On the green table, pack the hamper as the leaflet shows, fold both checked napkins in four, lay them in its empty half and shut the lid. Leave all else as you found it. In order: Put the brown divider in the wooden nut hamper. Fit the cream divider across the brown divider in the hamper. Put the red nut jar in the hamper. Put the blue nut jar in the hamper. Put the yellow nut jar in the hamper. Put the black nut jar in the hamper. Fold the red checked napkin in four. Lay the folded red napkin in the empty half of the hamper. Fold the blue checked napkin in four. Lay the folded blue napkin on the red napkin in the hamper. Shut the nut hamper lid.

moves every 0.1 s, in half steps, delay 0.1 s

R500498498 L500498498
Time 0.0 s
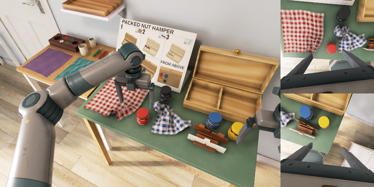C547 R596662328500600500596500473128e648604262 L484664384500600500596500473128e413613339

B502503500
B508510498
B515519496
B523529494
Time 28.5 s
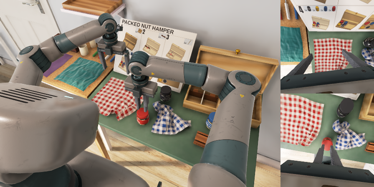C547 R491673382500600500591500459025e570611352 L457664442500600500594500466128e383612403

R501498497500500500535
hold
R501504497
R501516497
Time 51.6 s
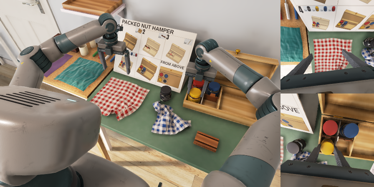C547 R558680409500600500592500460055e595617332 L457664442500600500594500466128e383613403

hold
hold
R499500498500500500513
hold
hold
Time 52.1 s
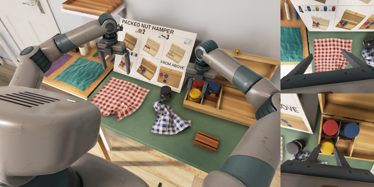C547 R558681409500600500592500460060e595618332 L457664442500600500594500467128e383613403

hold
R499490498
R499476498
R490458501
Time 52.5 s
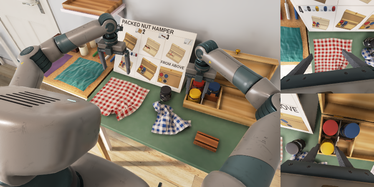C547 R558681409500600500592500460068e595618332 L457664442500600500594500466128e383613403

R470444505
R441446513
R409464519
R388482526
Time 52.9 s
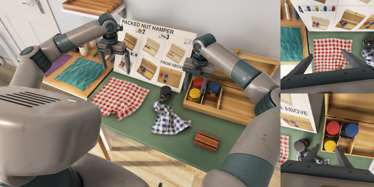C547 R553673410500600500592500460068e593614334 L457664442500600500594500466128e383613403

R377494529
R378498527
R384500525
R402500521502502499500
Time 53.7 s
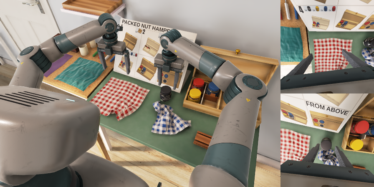C547 R523672418501600500591500459068e574613349 L457664442500600500594500466128e383613403

hold
hold
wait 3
R501510496
R501524496500498500500
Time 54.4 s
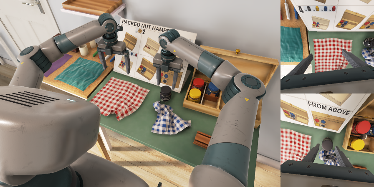C547 R522672418500600500591500459068e573613350 L457664442500600500594500466128e383613403

R501540496
R501548497
R501546497
R501538497
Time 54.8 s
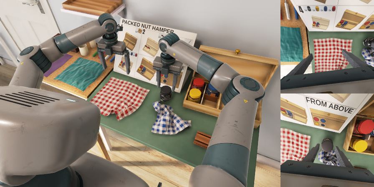C547 R522678418500600500592500460068e573616350 L457664442500600500594500467128e383613403

R501524497500500500500
hold
hold
hold
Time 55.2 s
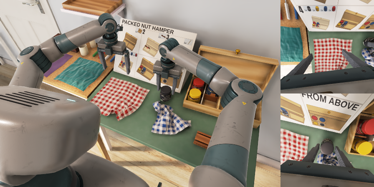C547 R522683418500600500592500460068e573619349 L457664442500600500594500466128e383613403

hold
R499498498500500500460
R499498498500500500460
R499498498500500500460
R501498497500500500490
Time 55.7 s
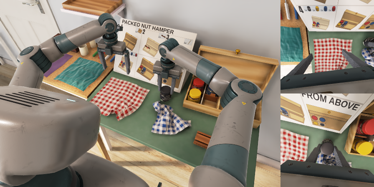C547 R522683418500600500592500460055e573619349 L457664442500600500594500466128e383613403

R501490497500500500490
R501474497500500500490
R501444497
R499412498
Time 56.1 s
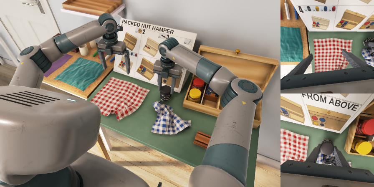C547 R522681418501600500592499460055e573618349 L457664442500600500594500466128e383613403

R505388496
R516374491
R543388484
R577420473
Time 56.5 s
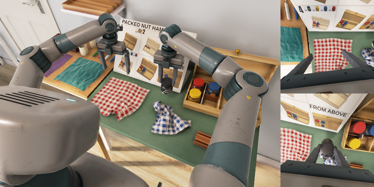C547 R523665417501600500592499460055e573610350 L457664442500600500594500466128e383613403

R610456462
R627480457
R634490454
R636494454
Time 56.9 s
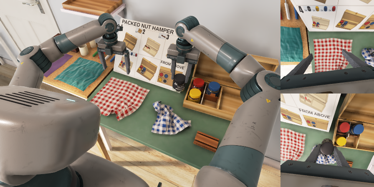C547 R539657412500600500592500460055e583605343 L457664442500600500594500466128e383613403

R636496454
R636498454
R631500457
R622506460
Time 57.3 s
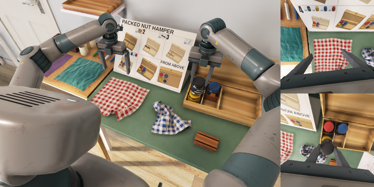C547 R561657405500600500592500460055e596605331 L457664442500600500594500467128e383613403

R596516467
R564526477
R534528487
hold
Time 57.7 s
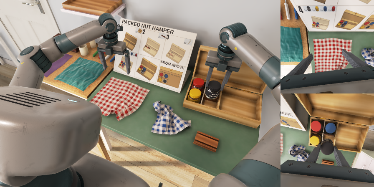C547 R576660401500600500592500460055e604607322 L457664442500600500594500466128e383613403

hold
hold
hold
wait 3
R497516497
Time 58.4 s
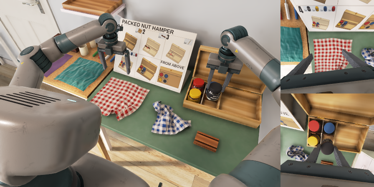C547 R577662400500600500592499460055e604608321 L457664442500600500594500466128e383613403

R497538497
R497564497
R497578499
R499574498
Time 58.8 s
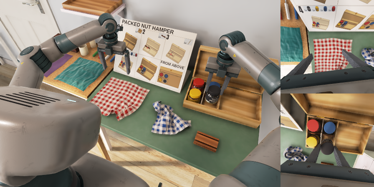C547 R577669400501600500592499460055e605611321 L457664442500600500594500466128e383613403

R499562498
R499544498
R497532497
R497518497
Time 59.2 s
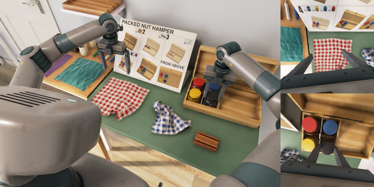C547 R577679400500600500592499460055e605616320 L457664442500600500594500466128e383613403

hold
R499502498
hold
hold
R499500498500500500513 L499498498500500500460
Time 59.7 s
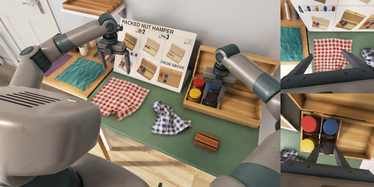C547 R577681400500600500592499460055e605618320 L457664442500600500594500466128e383613403

L499498498500500500460
L499498498500500500460
hold
hold
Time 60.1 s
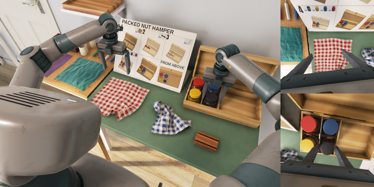C547 R577681400500600500592499460068e605618320 L457664442500600500594500467128e383613403

L499498498500500500460
L499498498500500500460
L499498498500500500464
hold
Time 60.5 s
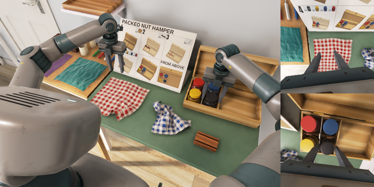C547 R577681400500600500592499460068e605618320 L457664442500600500594500467048e383613403

hold
R499488498 L496498495502504499500
R497470499 L491500490501510497500
R489452497500506500500 L480502483501520497500
R469444495500516500500 L469504474501530496500
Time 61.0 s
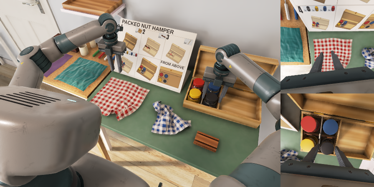C547 R577680400500600500592500460068e605617320 L457664442500600500594500465034e382613403

R447450492500528500500 L460504467503540495500
R425468491502540499500 L454506462504546492500
R412484487502548499500 L451506459504550492500
R405494487502552499500 L450506457502552493500
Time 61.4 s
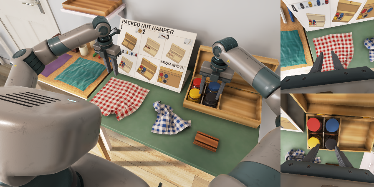C547 R570672400500600500586500449068e604614322 L451665438503600501585498448034e374614401

R403498485501552502500e473502534 L450506457502552493500
R403498485501552502500 L450506457502552493500
R403498485501552502500 L450506457502552493500
R403498485503554501500 L450506457502552493500
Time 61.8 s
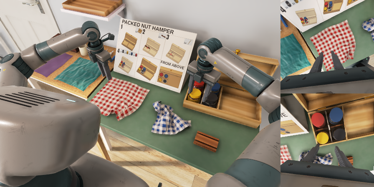C547 R555672398501600501568500427068e600614326 L444667431507600501567496426034e362616396

R403498485503554501500 L450506457504552492500
R403498487501554502500 L452508457504552492500
R403498487500554500500 L452506455504552492500
R403498485500554500500 L452506455502552493500
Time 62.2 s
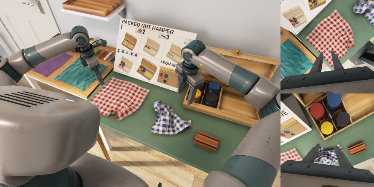C547 R540672396501600502544501410068e595615332 L436668425512599501543496410034e351618391

R403500485500552500500 L450506455503552495500
R405500485503552501500 L450506457503552495500e446494463
R405500485503552501500 L452506457502552493500e445498459
R405498485503554501500 L452506457504552492500e446498457
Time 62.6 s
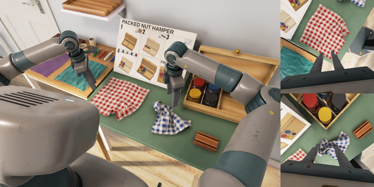C547 R524672394502600501517501401068e588616339 L428669418515599499516496401034e342618385

R405496485501554502500 L454506454502552493500e451500459
R405498485501554502500 L455510458504552492500e455500460
R405498487501554502500e436490544 L460514462502550493500e461502464
R405498487502554499500e435468544 L467518469503544495500
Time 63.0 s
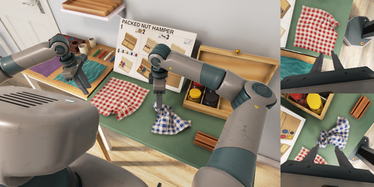C547 R509672392502600502487502401068e579617346 L420671412518598496487498401034e333617377

R405498487502554499500e430466544 L472528473503534495500
R405498485502552499500 L478542478
R405498485503552501500 L484552484
R405498485503552501500 L492556490
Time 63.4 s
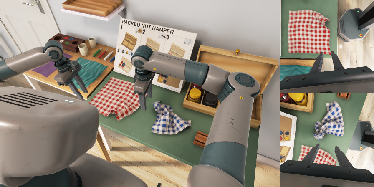C547 R494672390503600502459503409068e568613352 L415675408520598493467500406034e327618372

R405498485503554501500 L498544494
R405498485501554502500 L501526496
R405500485501554502500
R407500486501554502500 L501502497
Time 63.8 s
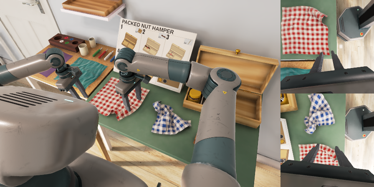C547 R479672388503600502435504424068e556613358 L414683407520598493466500406034e326620371

R416506487503550501500
R429514489502544499500
R446528490502534499500
R461544491
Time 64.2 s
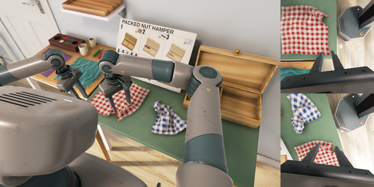C547 R465673387504600501416504445068e544613362 L414683407520598493466500406034e326621370

R477554493
R488556495
R495544497
R499528498
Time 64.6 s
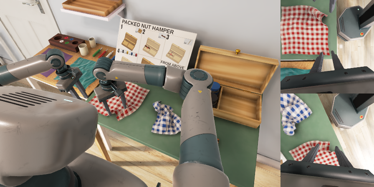C547 R460681386504600501412504453068e539618363 L414683407520598493466500406034e326621371

hold
hold
hold
hold
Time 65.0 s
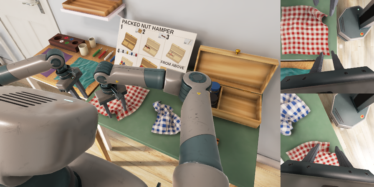C547 R460684386504600502412504453068e539620363 L414683407520598493466500406034e326621371

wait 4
L501496496
R503498497
hold
L503496497
hold
hold
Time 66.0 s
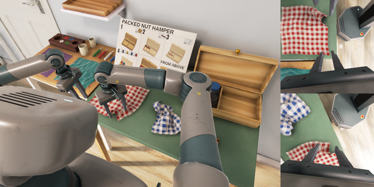C547 R460684386504600502412504453068e539620362 L414683406520598493466500406034e326620370

hold
R504506492500496500464 L504510494500504500500
R506516487500490500500 L508526493500508500500
R508530485500486500500 L510546492
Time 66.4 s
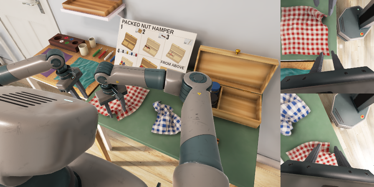C547 R460685386504600502412504452044e539620362 L414684406520598493465500406034e326621371

R508538487500484500500 L508560493500506500500
R503544495500488500500 L504560494
R497546503 L503552495
R492544509 L501538497
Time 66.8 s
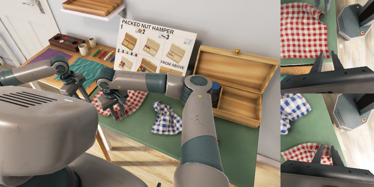C547 R461691384504600502416504446032e541624362 L416693405520598491462500408034e327624371

R492540509 L501528497
R494534508
R497526505
R499518503
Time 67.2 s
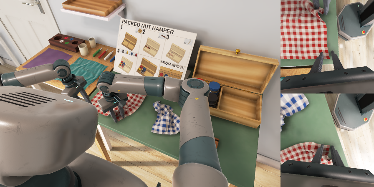C547 R460697386504600502417504445032e539627361 L416697405520598492462500408034e328626371

hold
hold
R500510500500500500500
hold
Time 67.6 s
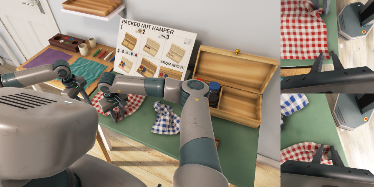C547 R459698386503600501417503445032e539628361 L416697405520598492462500408034e328626371

hold
R500506500502500499468 L502500499498500501466
R500504500
hold
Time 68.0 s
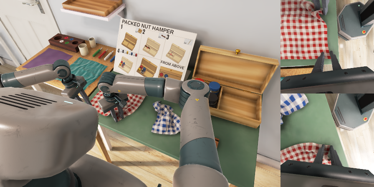C547 R459698387503600502417503445008e539628361 L416697405520598492462500408010e328626371

R499504496 L499502498
hold
L499500498
R499504498
L499500498
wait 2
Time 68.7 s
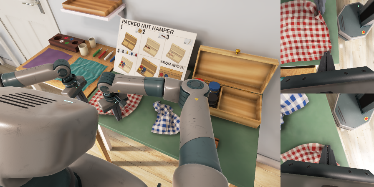C547 R459698387503600502417504445002e539628361 L416697405520598491462500408002e328626371

R501486496 L499484498
R501468496 L499464496
R501442491500498500500 L500438494
R502420487501494502500 L498420488
R502404480503490503500 L496406480
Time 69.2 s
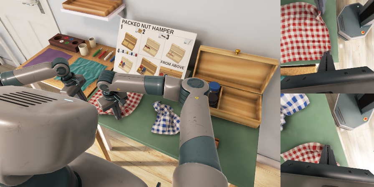C547 R459694387503600502417504445002e539626362 L415693406520598491462500408002e327625371

R504394473502486506500 L494396477
R505388469504482505500 L493390473e491458497
R503386465502480506500 L494386468500502500500
R503386463502480506500 L494386468
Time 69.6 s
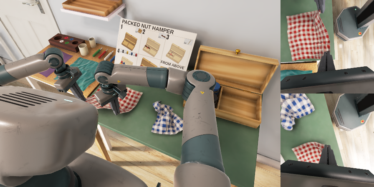C547 R459679383500600504421503439002e542617362 L414678403520598492462500407002e326619370

R503386463502480506500 L491386467
R505388463504480505500 L491388467
R504388461504480507500e516424493 L491388465
R506394454504480507500e525414488 L489392459
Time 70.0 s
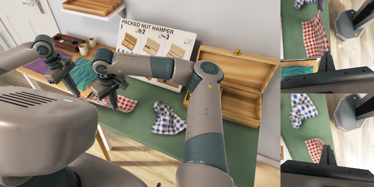C547 R460661378497600505428501431002e545607362 L413660398520598492462500408002e324613369

R505400446504478507500e525418486 L486400452
R506414441505470509500 L485414448
R506428439506462511500 L486430446498502501500
R506444439506460513500 L486444446
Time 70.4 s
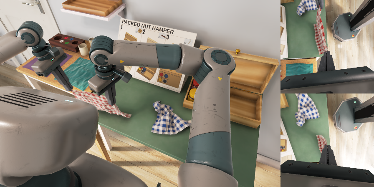C547 R460645371492599508437501423002e549594360 L411644392520598492461500408002e324608369

R506454439506460513500 L488454449
R506466448505468509500 L488466456
R505476458504476507500 L489476466501502502500
R506486473501486504500 L491486478
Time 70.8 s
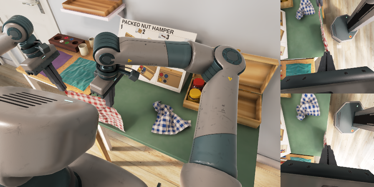C547 R461637362483598509454500411002e554592358 L409636384520598491461500408002e322605367

hold
hold
hold
L500500500
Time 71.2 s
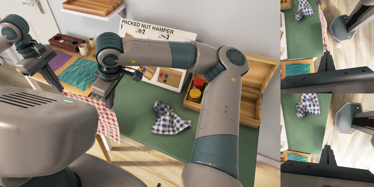C547 R461635359481598509460500408002e555592357 L408634381520598491460500408002e321604366

hold
hold
hold
hold
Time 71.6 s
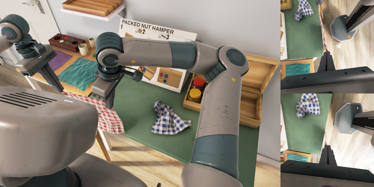C547 R461635359481598509460500408002e555592357 L408634381520598491460500408002e321604366

hold
hold
hold
hold
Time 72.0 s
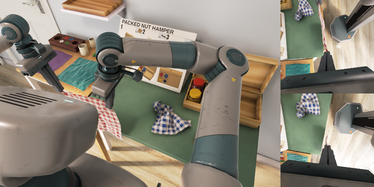C547 R461635359481598509460500408002e555592357 L408634381520598491460500408002e321604366

hold
hold
hold
hold
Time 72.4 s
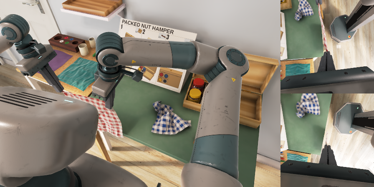C547 R461635359481598509460500408002e555592357 L408634381520598491460500408002e321604366

hold
hold
hold
hold
